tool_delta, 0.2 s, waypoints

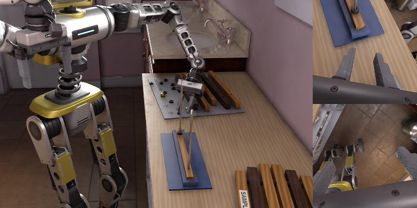R -267 341 820, 0 100 0, -62 0 -78, 110. L 118 696 1316, -32 71 -63, -89 -1 45, 33. Base. Camera 778, 0 46 89, 100 -1 0

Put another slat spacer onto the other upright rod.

L468523468504500496500 B500500500
